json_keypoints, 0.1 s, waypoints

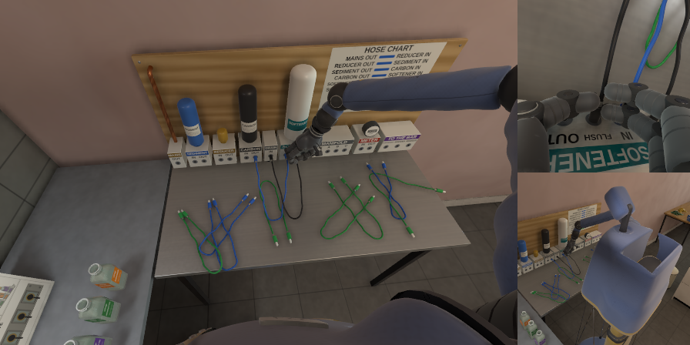R 801 -288 95, 11 30 -95, -18 94 28, 2, tips 0 -16 160, 15 10 158, -15 7 162. Base. Head -9 51. Camera 134 -21 883, 62 -9 -78, -16 -99 0
{"arm": {"points": [788.4, -324.8, 208.4, 803.3, -298.9, 91.7, 799.2, -277.8, 98.0], "thumb": [0.0, -16.3, 159.7], "index": [15.2, 9.9, 158.4], "middle": [-15.2, 7.2, 162.3]}, "base": [0.0, 0.0, 0.000], "head": [-0.157, 0.891]}

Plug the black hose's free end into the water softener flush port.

{"arm": {"points": [788.0, -322.8, 210.3, 803.6, -295.8, 94.0, 800.0, -277.0, 99.6], "thumb": [0.0, -13.7, 157.9], "index": [15.2, 12.5, 159.5], "middle": [-15.2, 5.1, 159.2]}, "base": [-0.3, 0.0, 0.000], "head": [-0.143, 0.895]}
